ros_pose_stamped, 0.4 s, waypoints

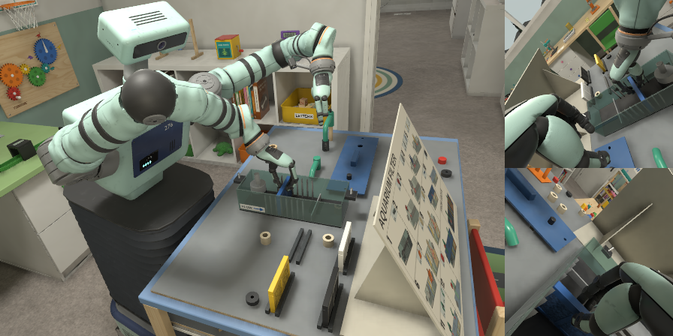R 488 92 836, 4 -3 -100, 99 16 3, 11, tips 12 27 104, 19 50 106, 5 51 106. L 520 247 961, 0 0 -100, -50 86 0, 16, tips 13 -19 104, 13 -60 105, 6 -37 62. Base. Camera 886 -554 1364, -52 68 -52, 83 55 -11
right_pose: {position: {x: 0.4881, y: 0.0924, z: 0.8365}, orientation: {x: 0.650, y: 0.760, z: 0.001, w: 0.025}}
right_gripper: {position: 0.0109}
right_thumb: {thumb_x: 0.0122, thumb_y: 0.0267, thumb_z: 0.1043}
right_index: {index_x: 0.0191, index_y: 0.0497, index_z: 0.1058}
right_middle: {middle_x: 0.0051, middle_y: 0.0507, middle_z: 0.1055}
left_pose: {position: {x: 0.5202, y: 0.2468, z: 0.9608}, orientation: {x: 0.260, y: -0.966, z: 0.001, w: 0.001}}
left_gripper: {position: 0.0165}
left_thumb: {thumb_x: 0.0126, thumb_y: -0.0191, thumb_z: 0.1042}
left_index: {index_x: 0.0130, index_y: -0.0598, index_z: 0.1053}
left_middle: {middle_x: 0.0057, middle_y: -0.0366, middle_z: 0.0624}
base: {forward: 0.0000, left: 0.0000, turn_left: 0.000}

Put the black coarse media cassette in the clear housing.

right_pose: {position: {x: 0.5213, y: 0.0578, z: 0.8689}, orientation: {x: 0.650, y: 0.760, z: 0.003, w: 0.019}}
right_gripper: {position: 0.0173}
right_thumb: {thumb_x: 0.0122, thumb_y: 0.0245, thumb_z: 0.1044}
right_index: {index_x: 0.0203, index_y: 0.0544, index_z: 0.1050}
right_middle: {middle_x: 0.0051, middle_y: 0.0537, middle_z: 0.1055}
left_pose: {position: {x: 0.5198, y: 0.2470, z: 0.9609}, orientation: {x: 0.260, y: -0.966, z: 0.001, w: 0.001}}
left_gripper: {position: 0.0166}
left_thumb: {thumb_x: 0.0127, thumb_y: -0.0185, thumb_z: 0.1044}
left_index: {index_x: 0.0123, index_y: -0.0605, index_z: 0.1058}
left_middle: {middle_x: 0.0057, middle_y: -0.0367, middle_z: 0.0626}
base: {forward: 0.0002, left: 0.0002, turn_left: 0.000}
